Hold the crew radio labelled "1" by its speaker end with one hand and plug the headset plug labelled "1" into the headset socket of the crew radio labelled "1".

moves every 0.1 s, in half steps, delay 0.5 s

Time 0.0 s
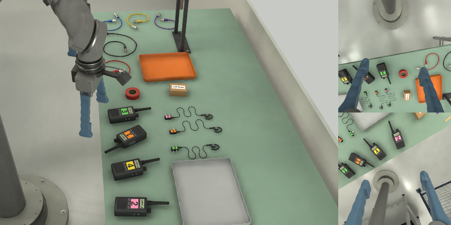C543 R458701449500600500479500402124e408611511 L431716558500600500520500598124e408653638

hold
Re514516515
Re533544538
Re550572556
Re559590561
Re560600555
Re559606545
Re557610537
Re555612526
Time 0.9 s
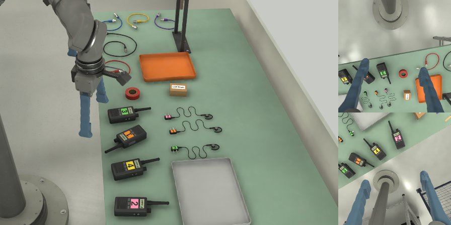C543 R458701449500600500479500402124e412617516 L431716558500600500520500598124e408653638

Re551612516
Re547610507
Re543608498
Re539604489
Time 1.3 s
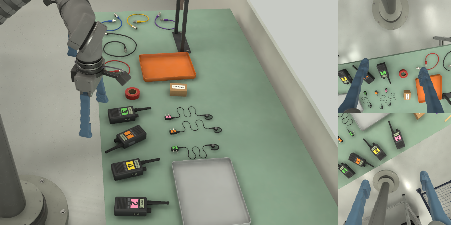C543 R458701449500600500479500402124e421633524 L431716558500600500520500598124e408653638

Re534600483
Re529592478
Re524584475
Re521574473
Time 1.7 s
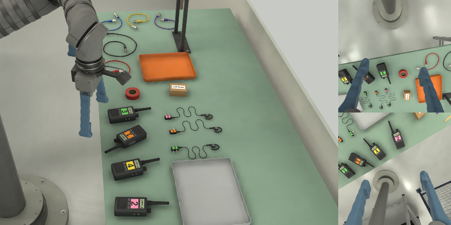C543 R458701449500600500479500402124e429651526 L431716558500600500520500598124e408653638

R503504502501498498460e515560479 L503502499498496499460
R509510508499494497460e506542494 L505504499497488498460
R516520519499488495460e496532514 L510508499492472498460
R527530533496482491500e488528532 L518514497484452495500
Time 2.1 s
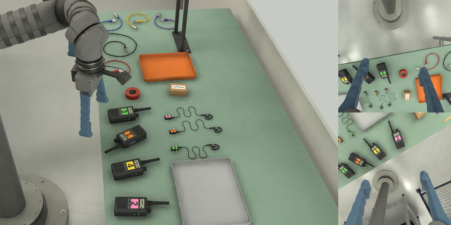C543 R458701449500600499480499402124e434666524 L431716558500600500520500598124e408653638

R537542543494474487500e481540547 L525520497477430496500
R547552554493468484500 L533526496470412496460
R554560562490462482500 L536530494463402499460
R560568571487456483500 L541532494460396501460
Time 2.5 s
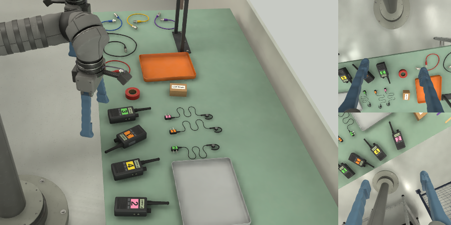C543 R459703450501600499482499402124e436675522 L432716558501600498514502599124e408655639

R564572576487454483460 L541532494456394507460
R566574577486452485460e458622531 L541532494453394512460e478614548
R566574577485450486460e457636509 L541532494451394515471
R565576578485446491464e456644488 L543532495448396520500
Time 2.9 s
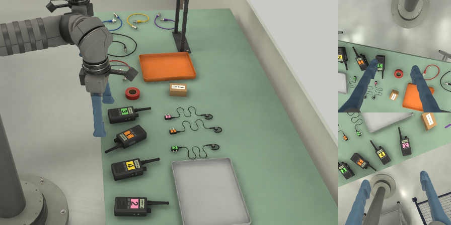C543 R466710458510599496498496400106e432683530 L436720557507599485471516594084e407665646

R566578581484444492500e457636474 L543530495444398523500
R564578580483444497500e459616471 L542530492441402528500
R564578580484442500500e463596468 L543530495439404531500
R564576580486440503500 L541530494437408535500
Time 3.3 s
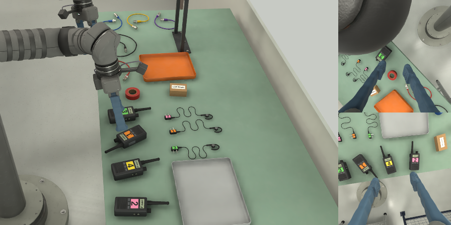C543 R476722470519598491524487404052e426703535 L443725556516593468424532556037e405682653

R564578580487438506500 L543530495435410538500
R562578579488436509500 L543530495431414541500
R562578579488434512500 L543530495429418544500
R563576577490432513500 L541530497426422549500
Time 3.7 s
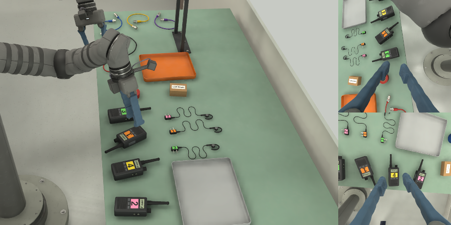C543 R487734483525596488552477418041e419723531 L450730555526583451404527496026e398702658

R563576577491430515500 L541530497424426550500e420632454
R563576577492428516500e525490459 L541530497422432553500e417630441
R561574576494428517500e533474468 L540530496419436554500
R558570570496430519500 L541530497417442557500
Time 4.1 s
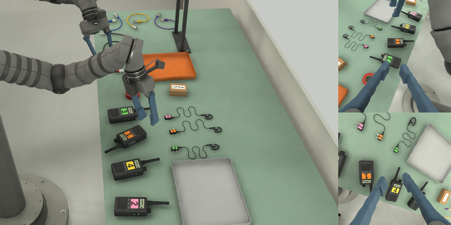C543 R497746496523597489578475443041e417731524 L456735554536569438416495446026e389722657

R554564565497436517500 L539530498419448557500
R548554559501442514500 L536528498424456553500
R542544551500452512500 L531522500436466545500
R534534537502462508500 L523516500450476533500
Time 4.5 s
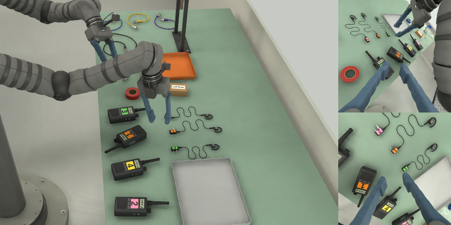C543 R507759509516598492596482479041e421730518 L463739553544551427450447432026e377743649

R524522526501474505500 L514510499466484522500
L507506500
hold
hold
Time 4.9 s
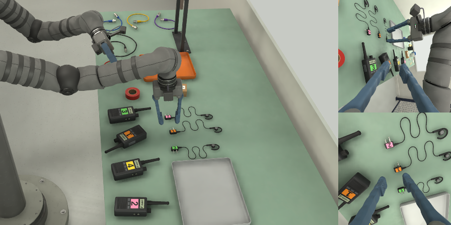C543 R515769519508600495599493513041e428720516 L469744552551533421487412455026e366757636

hold
hold
R500516500 L500500500
R497532501500502500500
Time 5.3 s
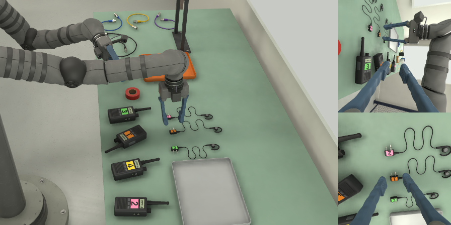C543 R517772523506600496597496524041e431713516 L471745552554526420499405468026e363760630

R495546501500504500500
R496550500
R497542501
R500532500
R500518500
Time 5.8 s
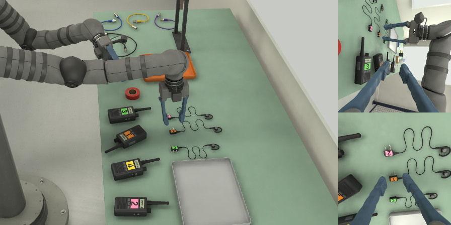C543 R517773523506600496597495524041e431714516 L471745552554526420498405468026e363760630

R500508500500502500460
R500504500
hold
hold
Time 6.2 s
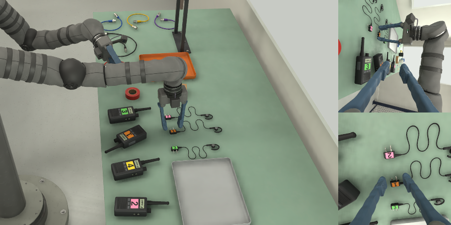C543 R517780523506600496597495522041e430716515 L471745552554526420498405468026e363760630

hold
hold
hold
hold
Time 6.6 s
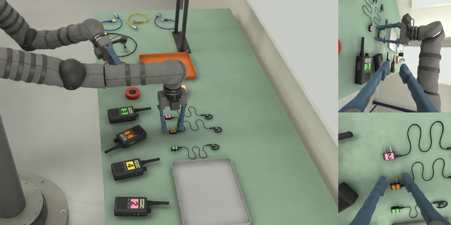C543 R517782523506600496598495521041e430715515 L471745552554526420498405468026e363760630

R500498500
R500490500
R500478500
R497460501501506498500
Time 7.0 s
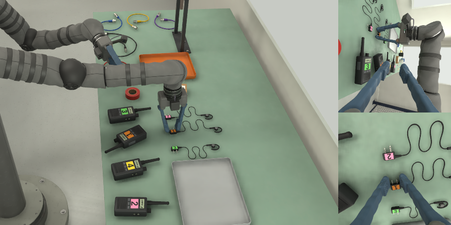C543 R517782523506600496598495521024e430716515 L471745552554526420498405468026e363760630

R495448501503518499500
R486448501508540502500
R478454501511564504500e495508501
R474464501515584506500
R470468503516596508500
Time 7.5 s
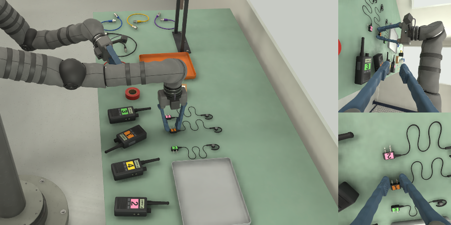C543 R517779523506600496598495521024e430716516 L471745552554526420498405468026e363760630

R468472502517602510500
R466472503518604513500
R466474503516604516500
R467472504515604518500e495508501
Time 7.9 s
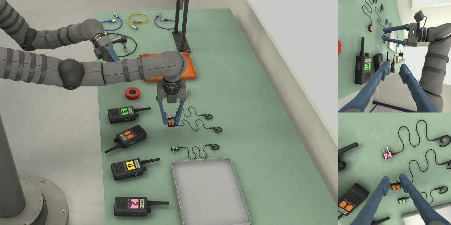C543 R514771523505600500599495491024e428718517 L471745552554526420498405468026e363760630

R468472502514604520500
R468472502513604522500 L501500498
R468474502513604524500 L507502492
R467474504511604528500 L516506481499500502500
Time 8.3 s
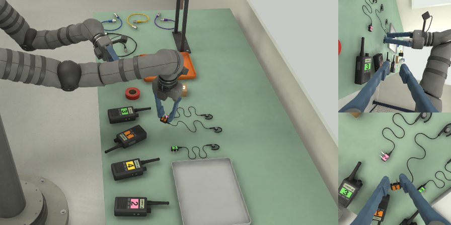C543 R509767523501600508578504438024e426720519 L471745552554526420498405468026e363760630

R468474502510604529500e496486530 L530512465
R470472503508602530500e495466555 L542518448498500503500
R470472503508600530500e496446570 L551522438498498503500
R467474504507594532500e495436571 L553524434498498503500
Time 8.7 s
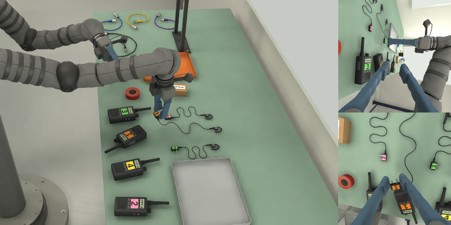C543 R504762524498599516529516406024e425722520 L471745552554526420498405468026e363760630

R470480503503578530500e497442556 L547520444500498504500
R477486503502556524500e500452539 L534514459
R487492502500534516500e500470523 L521508477
hold
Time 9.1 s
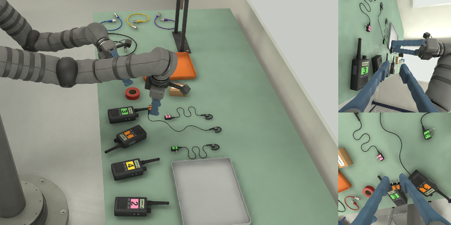C543 R499757524494597525470522407024e425718526 L477747545554526420500405469026e368759624

hold
L501500498
hold
hold
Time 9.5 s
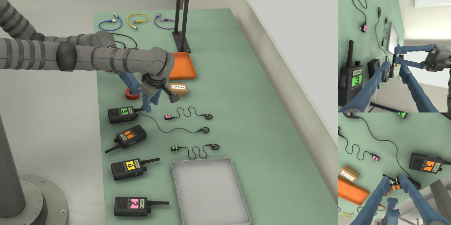C543 R495755524491595530436518426024e424710534 L483750538553527420502405469026e373757617

L506502490
L514506480
L523510465503498499500
L530514457505498499500
L528512456
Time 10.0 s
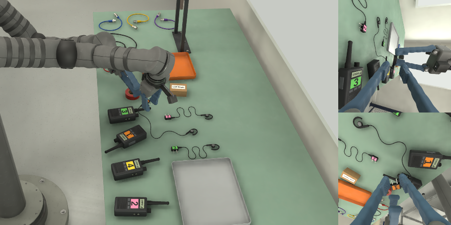C543 R495755524491595530433516427024e424709534 L484750537554527420502405469026e374757617

L523510465
L517508475
L510508483
L506504490
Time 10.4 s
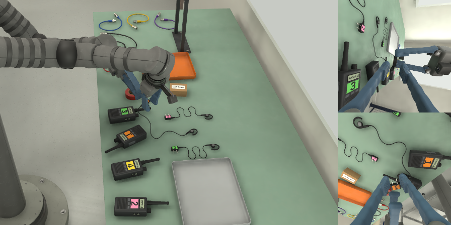C543 R495755524491595530433516427024e424709534 L487752533554528421502405468026e376755613

hold
hold
hold
L500500500500500500474
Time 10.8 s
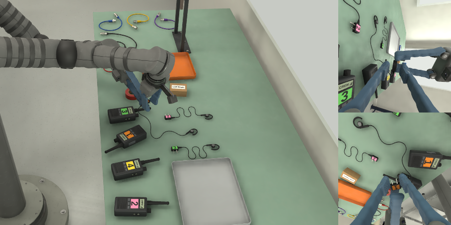C543 R495755524491595530433516427024e424709534 L490753528554528421501406467026e379754609

hold
hold
hold
hold
hold
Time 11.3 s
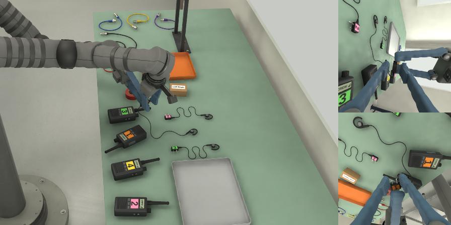C543 R495755524491595530433516427024e424709534 L491753527554528421502406467026e379753609

hold
hold
R500500500500500500518
hold
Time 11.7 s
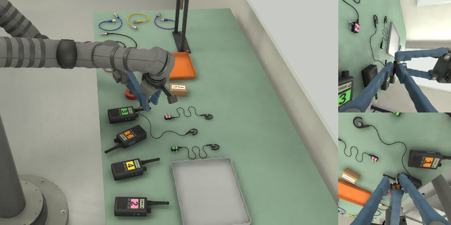C543 R495755524491595530433517427024e424709534 L491753527554528421502406467008e379753609

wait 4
R501494498 L495500504
R504484493 L487496511
R506470485498496499500 L467494515497504501500
R509456477497488498500e517446503 L443494513493512500500
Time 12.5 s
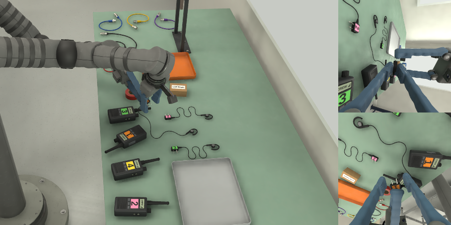C543 R495755524491595530433517427042e424709534 L491753527554528421501406467008e379753609

R505458473492468493500e515436509 L416500496483526501500e461524526
R497470475486444492500e507444516 L393506476473542502500e463522520
R487492476482422491500e497474517 L392510463470546503500
R480512479481406493500e491512511 L408508463471542501500
R481518484484418495500e488534504 L435504473479532499500
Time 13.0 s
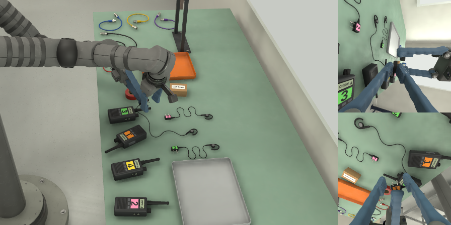C543 R495752523491595530434517427042e426705534 L488753529554528421501405468008e377755611

R487516490489446498500e490538497
Re496532491 L484500492
R493512496495476501540e497530489 L495500497
R489528491492450502500e491534495
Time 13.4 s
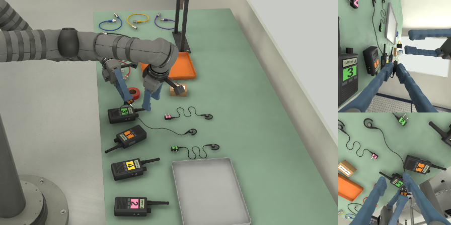C543 R495748519487597520461513409042e426699536 L472754525537518409498402480008e371759614

R481548489487422506500e484546495
R477562484485404510500e480560490
R477564484487408513500e479562488
R482556487490426513500e482552487
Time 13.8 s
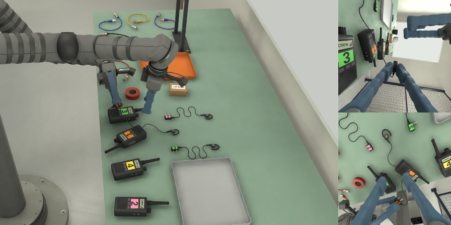C543 R493750517484598509490508401042e425705535 L466754523527511404495401487008e371759613

R488540493494448510500e487538490
R493522496
hold
R498502499500496500500
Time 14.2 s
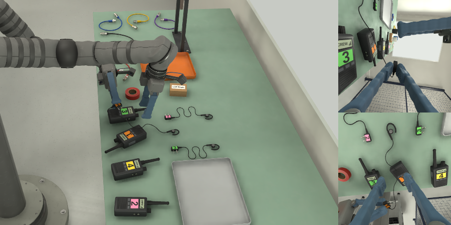C543 R490757515480598495531501405069e423713534 L466754523526511404495401487008e371759613

hold
R500500500
hold
L499500509
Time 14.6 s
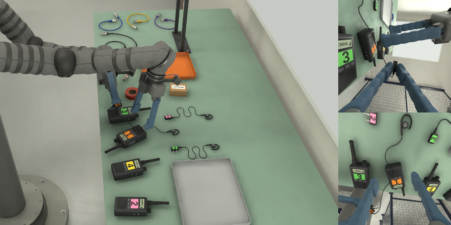C543 R488763514478596485556500417082e421718533 L466754523526511404495401487008e371759613

L499500521
L498500543
L497500563
L495500579
L495498586
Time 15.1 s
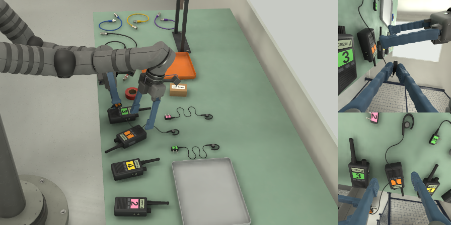C543 R488764514478596485557500418082e421718533 L466754523526511404495401487008e371759614

L494496587
L496498584
L497498571
L499498553e492498525
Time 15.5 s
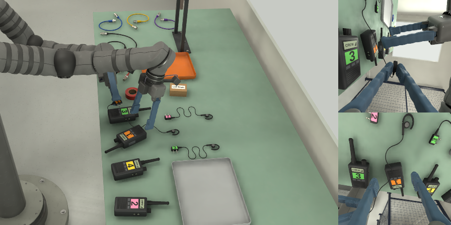C543 R488764514478596485557500418082e421718533 L465754530527511404495401487008e369759619

L498498531
hold
hold
hold
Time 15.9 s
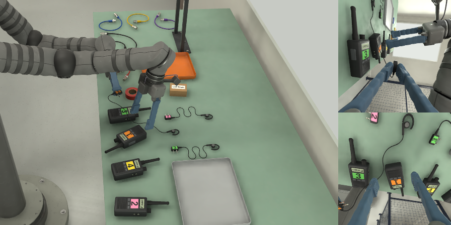C543 R488764514478596485557500418082e421718533 L464754543527511404495401487008e367758628

hold
hold
hold
hold
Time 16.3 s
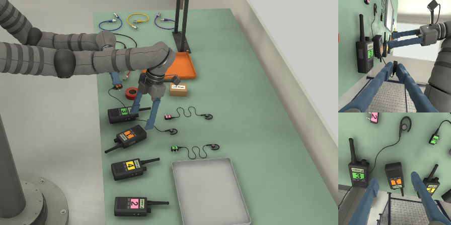C543 R488764514478596485557500418082e421718533 L464754549526511404495401487008e366758630

hold
hold
hold
Re502508489
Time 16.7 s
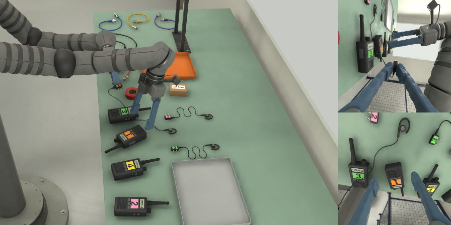C543 R488764514478596485557500418082e421718533 L464754549526511404495401487008e366758630

hold
R497512498504500493500
R493526496512502484500
R490544494518502474500
